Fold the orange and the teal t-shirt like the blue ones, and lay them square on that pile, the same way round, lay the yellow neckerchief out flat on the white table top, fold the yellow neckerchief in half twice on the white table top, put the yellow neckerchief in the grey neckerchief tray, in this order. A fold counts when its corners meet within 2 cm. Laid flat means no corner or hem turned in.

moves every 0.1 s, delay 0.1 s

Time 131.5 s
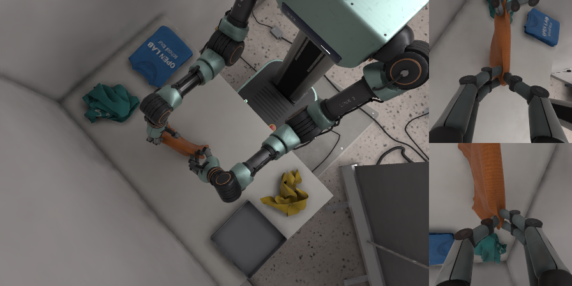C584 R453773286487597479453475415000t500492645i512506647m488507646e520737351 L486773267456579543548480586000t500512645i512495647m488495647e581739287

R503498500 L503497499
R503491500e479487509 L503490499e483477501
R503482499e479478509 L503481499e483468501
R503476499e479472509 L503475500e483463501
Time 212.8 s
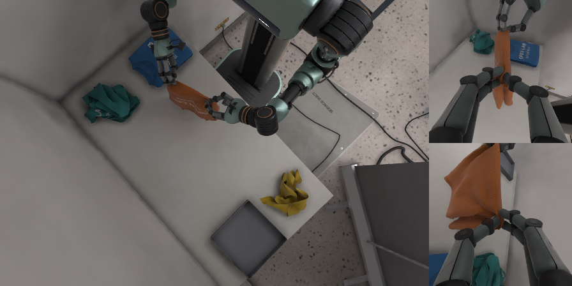C584 R466765334519555419466426442000t500493644i512506647m488507646e501746446 L500765313427556538548504588000t500511645i512497646m488496647e596751348

R512502510510499489500 L510501504499505497500
R514501510510501488500 L511502505499504497500
R514502510509502488500 L511503505498504496500
R514503511509502488500 L511503505498504496500
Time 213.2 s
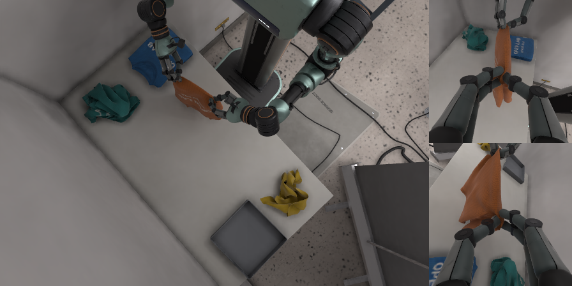C584 R471766338529561427455441433000t500493644i512506647m488507646e498747445 L504766315432560541554503584000t500511645i512497646m488496647e597751346

R514503511510502488500 L510503505498505496500
R513504509510502488500 L510504505499505497500
R512504508510502488500 L509504504499504497500
R512505507510502488500 L509505503498504496500
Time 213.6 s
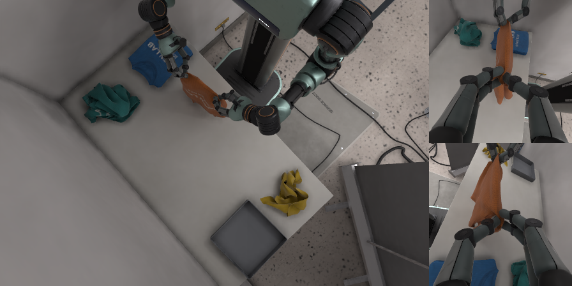C584 R476768342538565434444459428000t500493644i512506647m488507646e499747444 L508768317438565544559502581000t500511645i512497646m488496647e598751346

R510505506509502488500 L508504503498504496500
R508506504509502488500 L506505502498505496500
R506506502510502489500 L504506500498504496500
R502509497510502491500 L501508496498503496500
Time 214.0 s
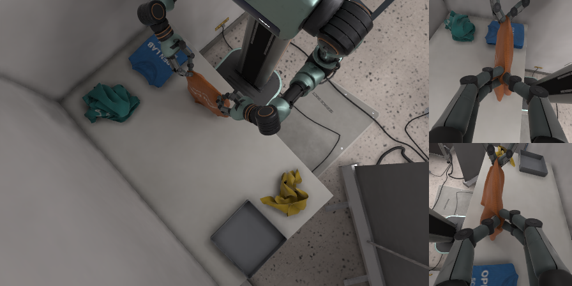C584 R480770345547567442437479425000t500493644i512506647m488507646e499748441 L511770318444569546564501577000t500511645i512497646m488496647e597751347

R498510493509501494500 L499510493498502496500
R497508494 L498508494
R499503498502500499500 L499503498499501499500
hold
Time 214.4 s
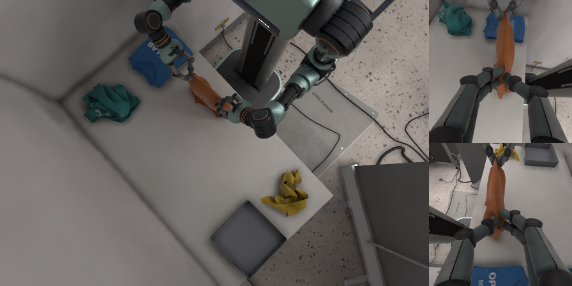C584 R480774342551569448435492425000t500493644i512506647m488507646e499751433 L510774316448572546566499575000t500511645i512497646m488496647e593752346

hold
hold
L501499500
hold
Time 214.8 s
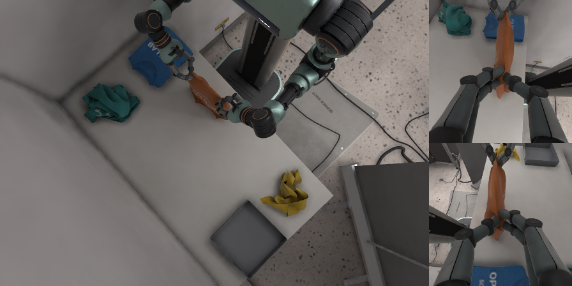C584 R480774343551569448434492425000t500493644i512506647m488507646e499751433 L510774316449573545566500575000t500511645i512497646m488496647e592752346

R501499499
R501498500
hold
hold
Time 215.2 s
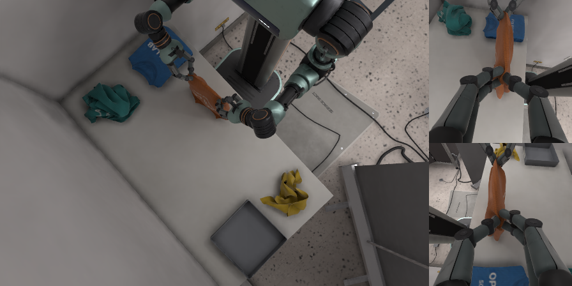C584 R480774342551569448434492425000t500493644i512506647m488507646e500751433 L510774316449573545566500575000t500511645i512497646m488496647e592752346

hold
hold
hold
hold
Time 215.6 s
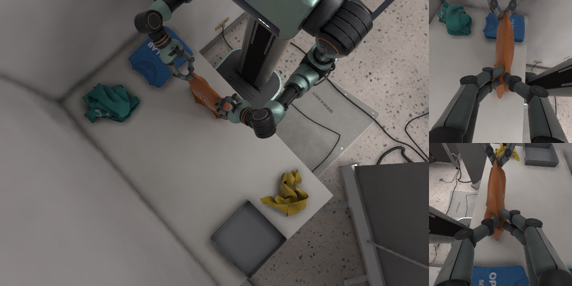C584 R480774342551569448434492425000t500493644i512506647m488507646e499751433 L510774316449573545566500575000t500511645i512497646m488496647e592752346

hold
R494505493502500500500 L495505493499500499500
R488511485504500500500 L488510486498500498500
R485513480505500500500 L484513481497500497500
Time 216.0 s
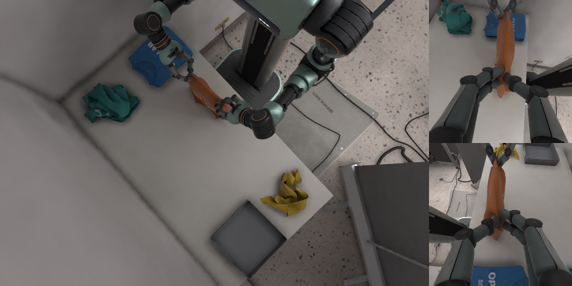C584 R479775341551569449434493425000t500493644i512506647m488507646e499751431 L509775314449573545566500575000t500511645i512497646m488496647e591752345

R484513480505501501500 L484514481
R484513481505501501500 L484514482498500498500
R486514483505500501500 L486514483497500497500
R487514484504500502500 L487514484497500497500
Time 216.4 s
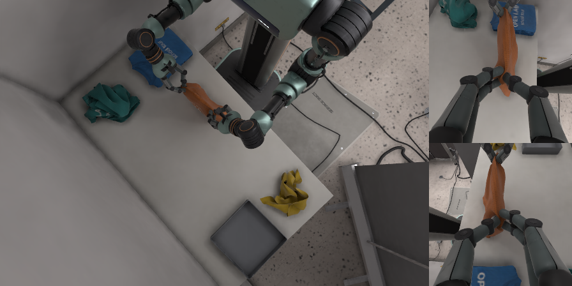C584 R472781332551573454434498425000t500493644i512506647m488507646e495753419 L502781306452576543566500575000t500511645i512497646m488496647e582753340

R487516484503500503500 L487515484497500497500
R488517484503500503500 L487516484497500497500
R488517483503501503500 L487517484496500497500
R488517484503501503500 L488518485497500497500
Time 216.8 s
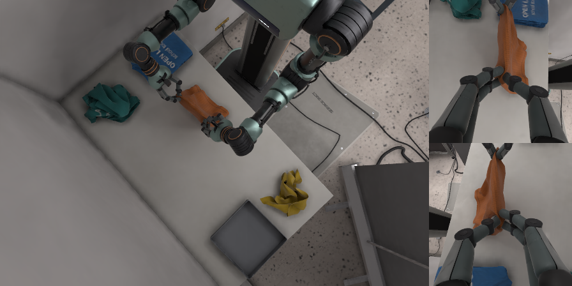C584 R467788325548577458434500424000t500493644i512506647m488507646e492753410 L497788299456580540566499575000t500511645i512497646m488496647e575753336

R488518485502500503500 L488518485497500497500
R488518485502500503500 L488517485497499498500
R488517485502500504500 L488517486497499498500
R488517485503500504500 L487518486497500497500
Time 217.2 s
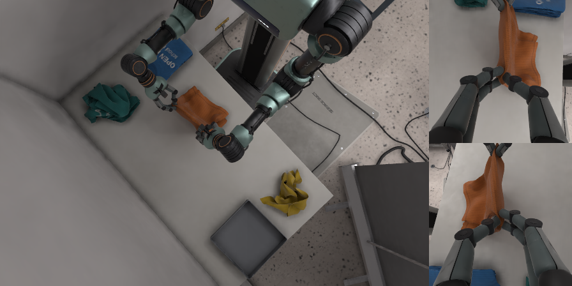C584 R462796318545580461434500425000t500493644i512506647m488507646e488752402 L491796293458583537566500575000t500511645i512497646m488496647e569752331

R488517485502500503500 L487518485497500497500
R487518484502501504500 L487517485496500498500
R487518485501501505500 L487517485495500498500
R488517485500501506500 L487517485494500498500
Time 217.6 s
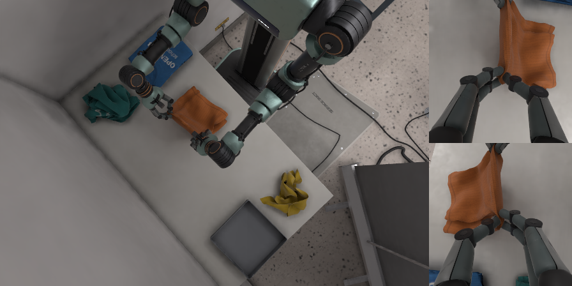C584 R456804312541583463434499425000t500493644i512506647m488507646e484750395 L486804286462586533566500575000t500511645i512497646m488496647e562751326

R488517486500500506500 L487517486494499499500
R488517485501500506500 L487517487494499499500
R487517485501501506500 L487518486494499499500
R487517485501501506500 L487517485494500499500
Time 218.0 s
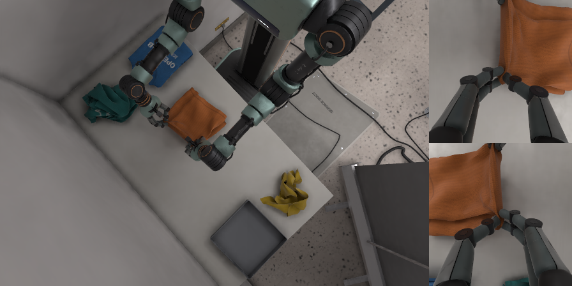C584 R451812305535587464434495425000t500493644i512506647m488507646e480748389 L480812280464589526566505575000t500511645i512497646m488496647e556748322

R487517486500501505500 L487517485494500498500
R487517485500500505500 L486517485494500498500
R488517486500500505500 L486517487494499499500
R490514487500501505500 L489514489495499499500
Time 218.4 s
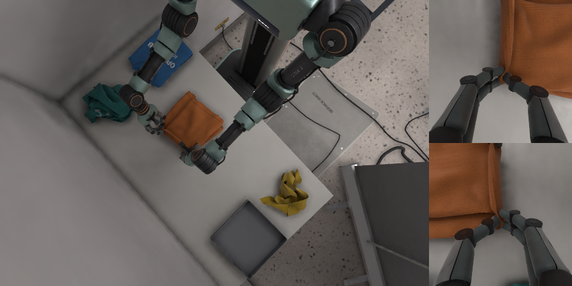C584 R445820299528589464435491425000t500493644i512506647m488507646e475745382 L474820273466592519566509575000t500511645i512497646m488496647e550745317

R492511491500501504500 L492511491496500499500
R495507494500500503500 L495507494497500500500
R497504497 L497504497498500500500
R499501499
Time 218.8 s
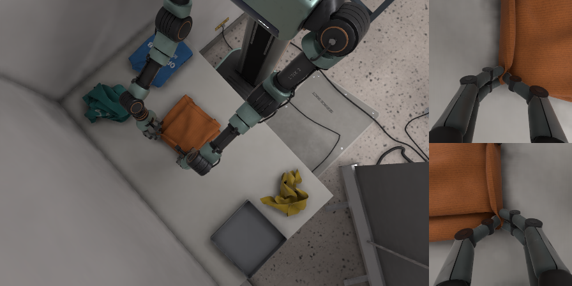C584 R442824295524590464435488425000t500493644i512506647m488507646e471740376 L471824270467593515566512575000t500511645i512497646m488496647e545741312

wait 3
Rt500522487i500479488m500482490 Lt500476486i500518489m500520488
Rt500509494i500493494m500494495 Lt500489494i500504496m500506495
Rt500492500i500508498m500508499 Lt500504500i500489500m500490499
Rt500486501i500514499m500513500 Lt500510501i500483501m500485500
